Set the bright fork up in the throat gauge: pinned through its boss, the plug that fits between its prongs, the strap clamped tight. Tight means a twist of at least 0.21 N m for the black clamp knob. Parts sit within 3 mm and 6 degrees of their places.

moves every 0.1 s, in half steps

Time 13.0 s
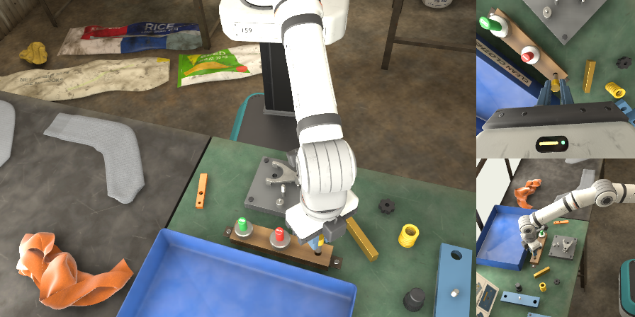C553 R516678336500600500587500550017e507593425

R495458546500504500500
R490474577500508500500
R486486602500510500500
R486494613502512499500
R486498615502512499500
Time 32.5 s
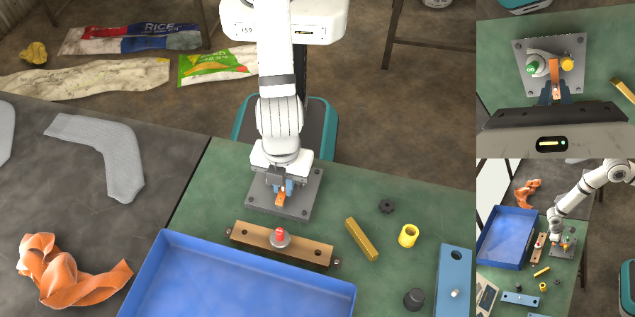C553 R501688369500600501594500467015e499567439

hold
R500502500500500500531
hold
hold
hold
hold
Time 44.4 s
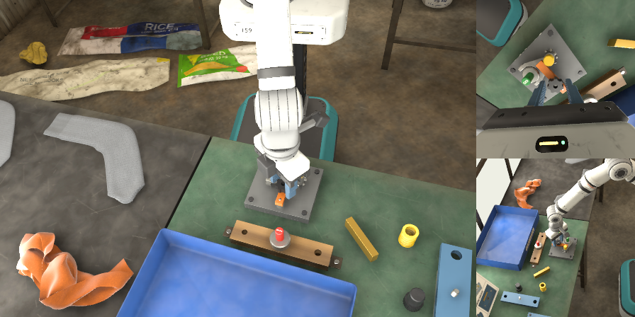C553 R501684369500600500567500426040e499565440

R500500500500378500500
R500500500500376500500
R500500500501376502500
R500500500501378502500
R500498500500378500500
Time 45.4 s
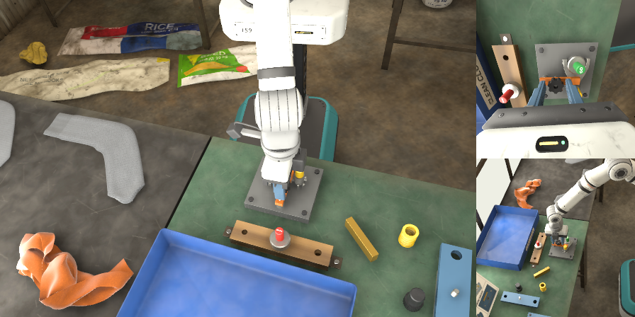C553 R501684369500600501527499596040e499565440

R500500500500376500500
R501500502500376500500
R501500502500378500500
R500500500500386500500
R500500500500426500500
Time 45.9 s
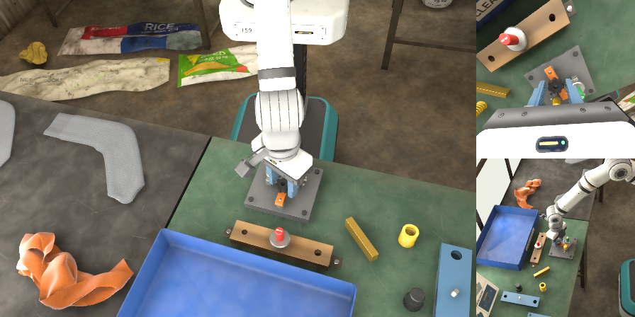C553 R501684369500600501422500562040e499565440

hold
R500498500500496500500
hold
R500498500500500500460
hold
hold
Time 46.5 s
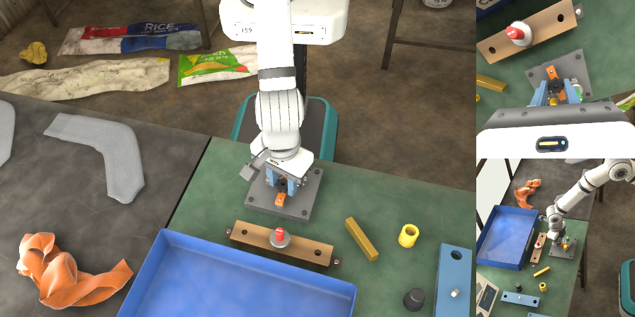C553 R501684369500600501419499558032e499565440

hold
R500500500
hold
R500500500500508500500
R500500500500550500500
R500500500498596501500
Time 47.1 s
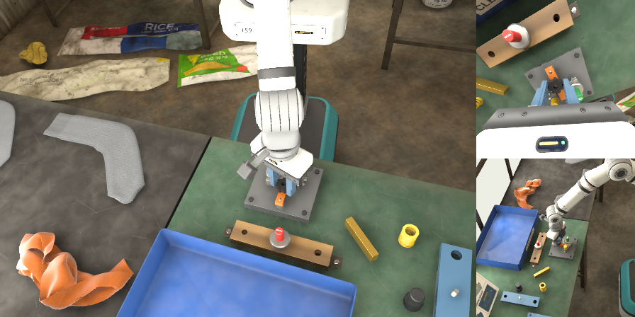C553 R501684369500600501422499563031e499565440

R500500500498618501500
R500500500500622500500
R500500500500622500500
R500500500498622501500
R500500500498624501500
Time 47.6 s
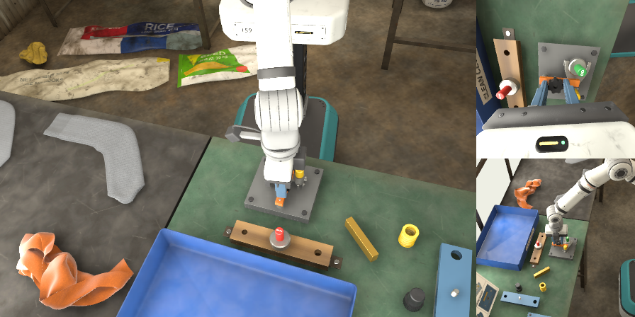C553 R501684369500600501528499596031e499565440

R500500500500624500500
R500500500500622500500
R499500498498622501500
R499500498500624500500
R499500498500624500500
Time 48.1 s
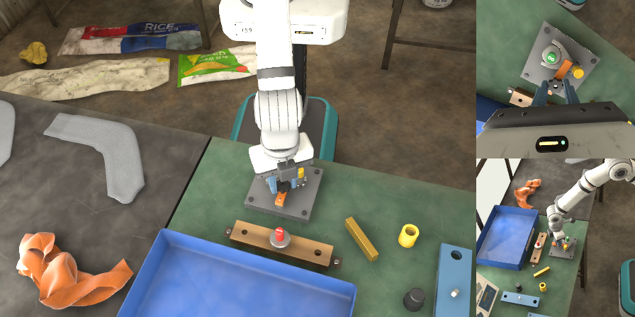C553 R501684369501600501599499516031e499565440

R499500498501622502500
R499500498501622502500
R499500498501624502500
R499500498501624502500
R499500498501622502500
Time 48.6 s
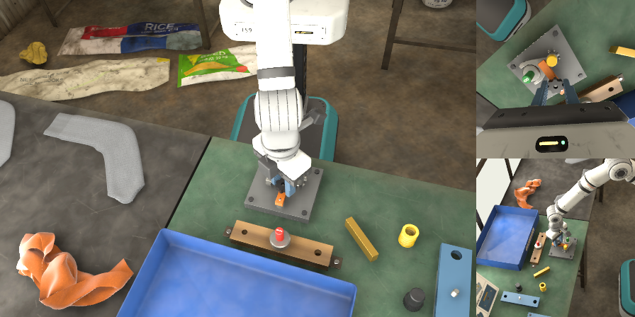C553 R501684369501600501557500418031e499565440

R497500499501622502500
R497500499501624502500
R498500501501624502500
R498500501501622502500
R498500501500622500500
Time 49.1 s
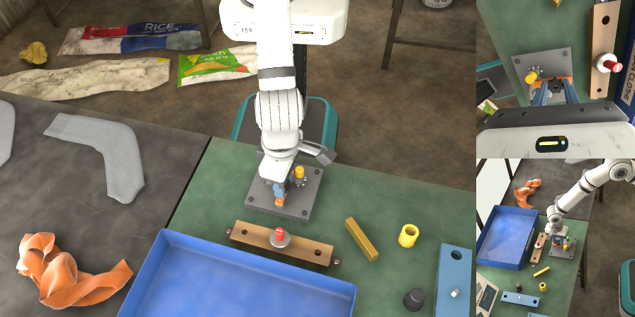C553 R501684369500600500451500413031e499565440

R498500501500624500500
R498500501500616500500
R498500501500574500500
hold
hold
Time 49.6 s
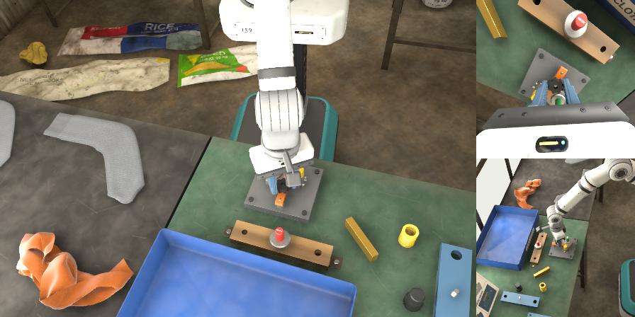C553 R501684369500600500404500472031e499565440

hold
R500500500500500500515
R500500500500500500509
hold
hold
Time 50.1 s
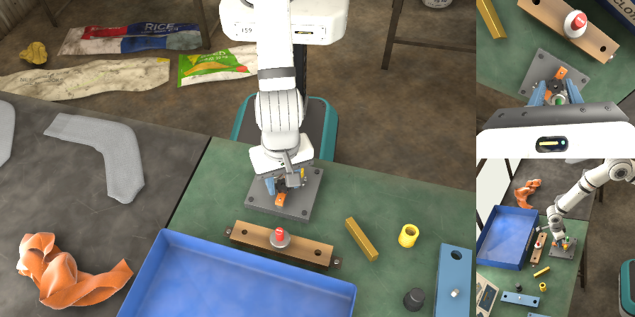C553 R501684369500600500404500472040e499565440

R500500500500472500500
R500500500500426500500
R500500500500390500500
R501498502500378500500
R501498502500376500500
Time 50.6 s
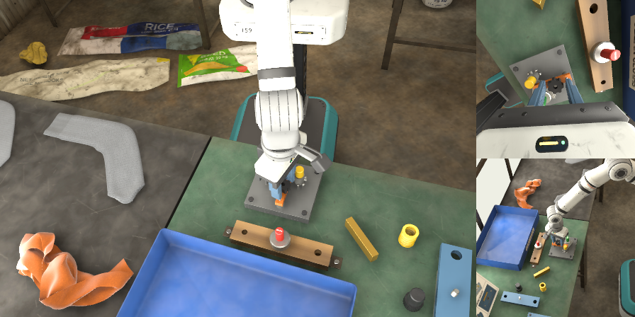C553 R501684369500600500443500418040e499565440

R500500500500376500500
R500500500500378500500
R498500501500378500500
R498498501500376500500
R500500500501376502500
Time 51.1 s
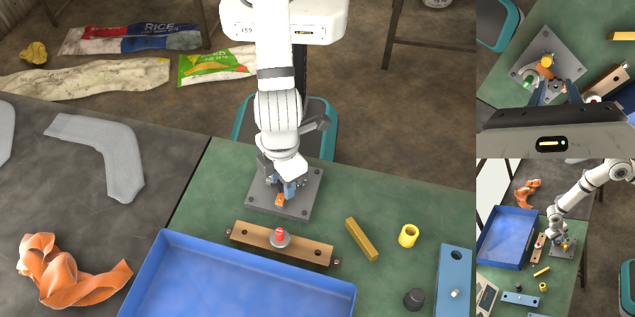C553 R501684369500600500559500419040e499565440

R502500499501378502500
R500500500500378500500
R498498501502376499500
R498498501500376500500
R502500499500378500500
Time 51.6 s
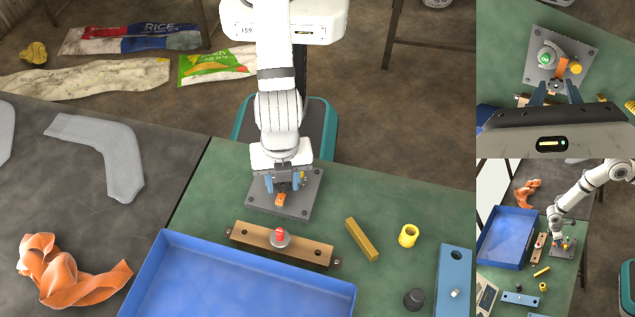C553 R501684369500600500598500518040e499565440

R501500502500378500500
R500500500500376500500
R500500500500376500500
R500500500500378500500
R501500502500378500500
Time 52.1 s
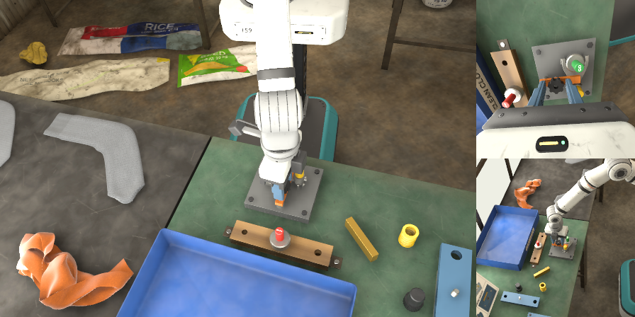C553 R501685369500600501527499596040e499565440

R500498500500376500500
R500498500500376500500
R500500500500376500500
R501500502500378500500
R500500500500404500500
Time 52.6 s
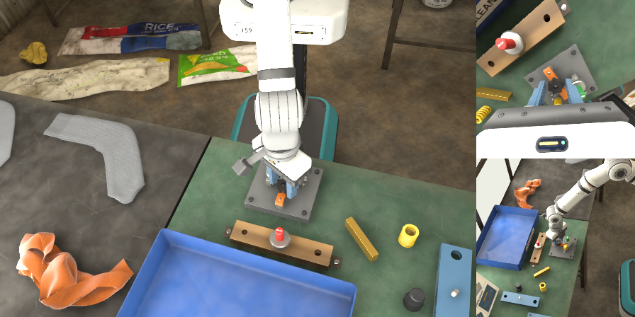C553 R501684369500600501432500574040e499565440

R500500500500452500500
R500500500500486500500
hold
hold
R500498500500502500460
hold
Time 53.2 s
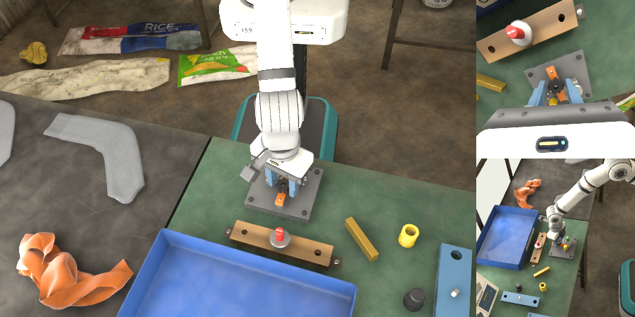C553 R501684369500600501418500557040e499565440

hold
hold
R500500500
hold
R500500500500524500500
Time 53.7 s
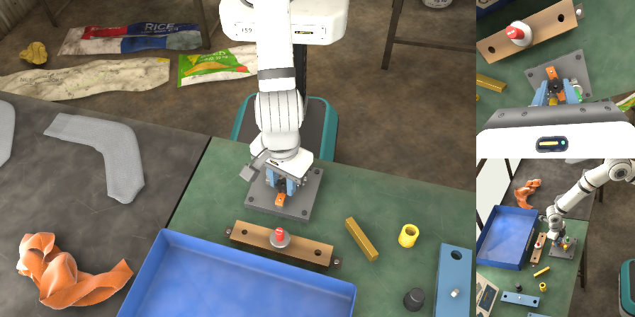C553 R501684369500600501418500557030e499565440

R500500500498568501500
R500500500498602501500
R500500500500612500500
R500500500500614500500
R500500500498614501500
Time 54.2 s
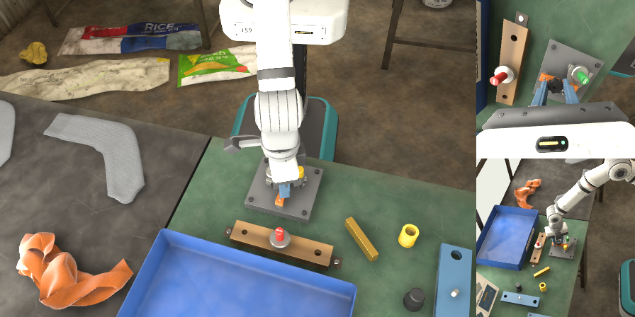C553 R501684369500600501498499600030e499565440

R500500500498614501500
R500500500500614500500
R502500499500614500500
R502500499498614501500
R499500498500614500500
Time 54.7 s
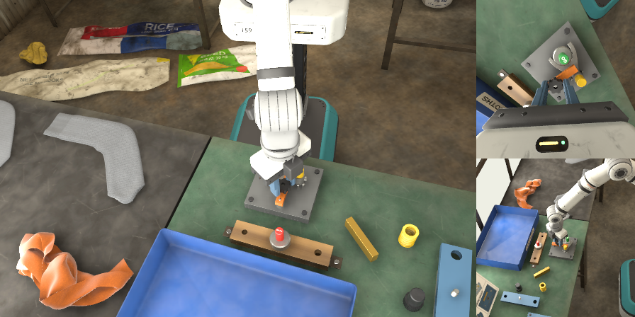C553 R501684370501600501579499561030e499565440

R499500498501614502500
R499500498501614502500
R499500498500614500500
R499500498499614503500
R499500498501614502500
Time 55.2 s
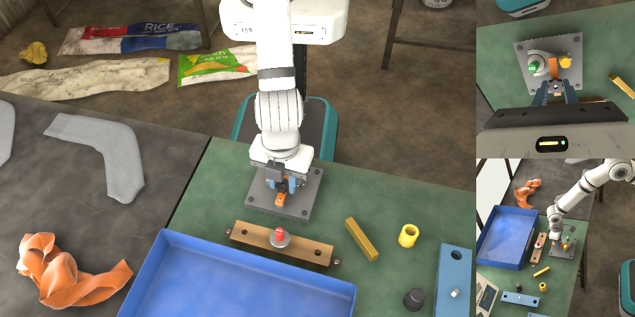C553 R501684370500600501593500462030e499565440

R499500498500612500500
R499500498501612502500
R497500499501614502500
R497500499501614502500
R497500499501614502500
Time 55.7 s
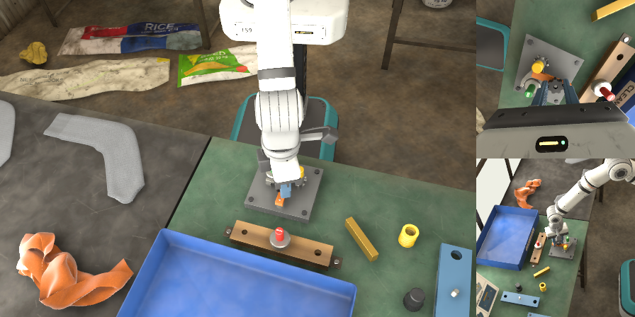C553 R501685369500600500505500400030e499565440

R497500499500614500500
R498500501500614500500
R498500501501614502500
R498500501500614500500
R498500501500614500500
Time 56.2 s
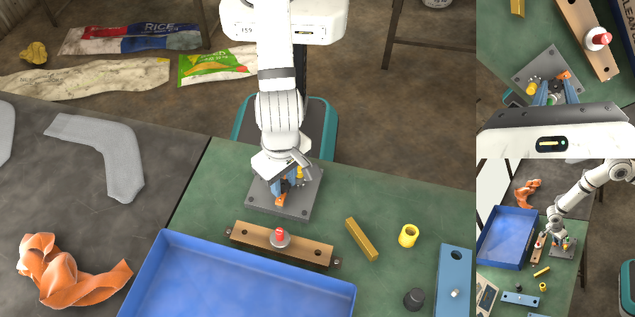C553 R501685369500600500416500445030e499565440

R498500501500588500500
R498500501500546500500
hold
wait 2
R498500501500498500515
R498500501500498500510
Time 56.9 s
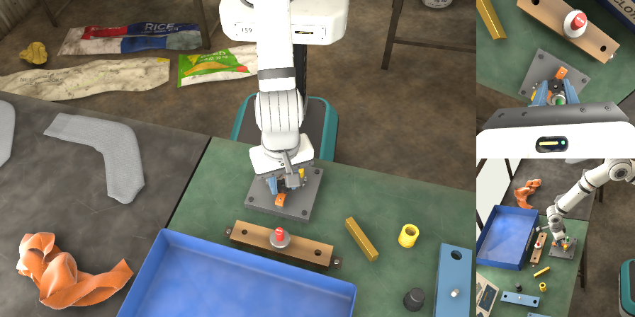C553 R501685369500600500404500473030e499565440

hold
hold
hold
hold
R501500502500474500500
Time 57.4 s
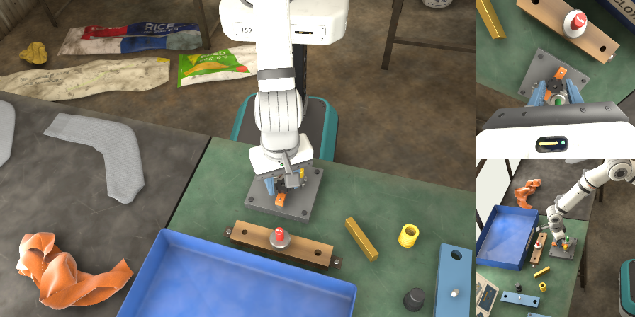C553 R501685369500600500404500473040e499565440

R501500502500426500500
R502500499500390500500
R502498499500378500500
R500498500500376500500
R498500501500376500500
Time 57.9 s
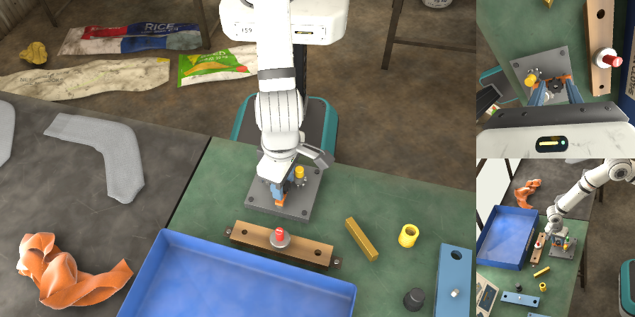C553 R501685369500600500463500407040e499565440

R498500501500378500500
R500500500500378500500
R500498500500376500500
R500500500500376500500
R500500500500378500500
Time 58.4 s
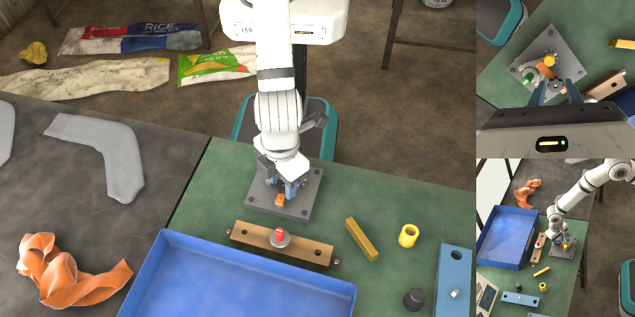C553 R501685369500600500567500426040e499565440

R500500500501378502500
R501498502501376502500
R501500502500376500500
R500500500500378500500
R500500500500378500500
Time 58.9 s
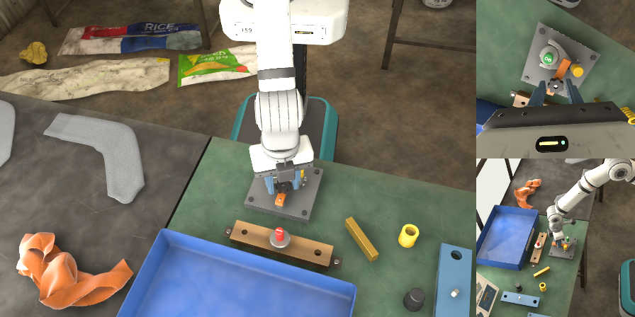C553 R501685369500600500596500528040e499565440

R500498500500376500500
R500498500500376500500
R500500500500378500500
R500500500500378500500
R500500500500376500500
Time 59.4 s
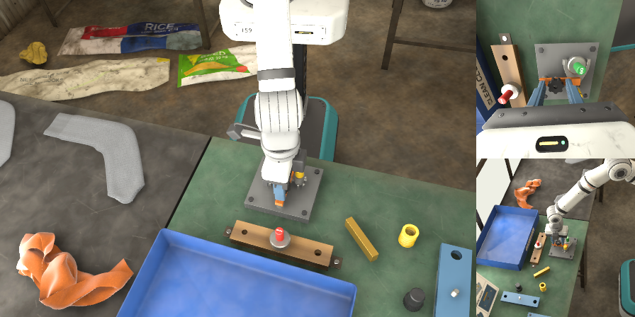C553 R501685369500600500527500596040e499565440

R500498500500376500500
R500500500500376500500
R500500500500378500500
R501500502500404500500
R501500502500452500500
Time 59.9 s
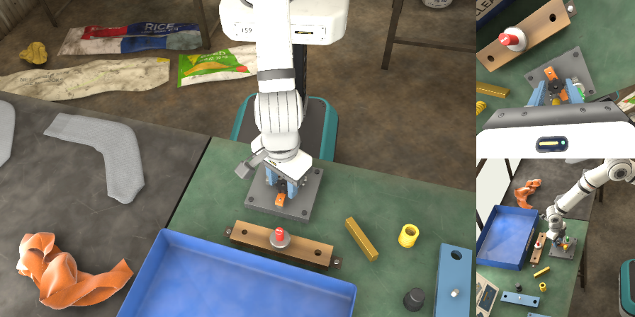C553 R501685369500600501422500563040e499565440

R500500500500486500500
hold
hold
R501498502500502500460
hold
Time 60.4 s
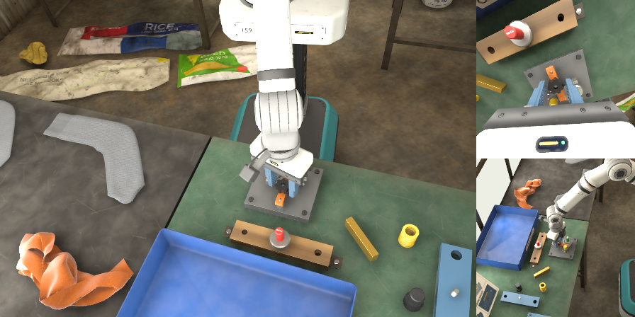C553 R501685369500600501418500558040e499565440

hold
R500500500
hold
hold
R500500500500524500500
R500500500500568500500
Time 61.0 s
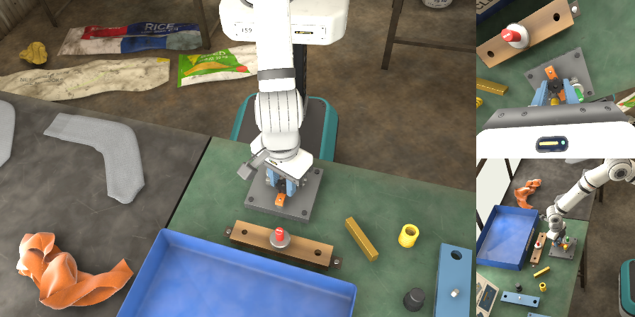C553 R501685369500600501422500563031e499565440

R500500500498602501500
R500500500500612500500
R500500500500614500500
R500500500500614500500
R500500500500614500500
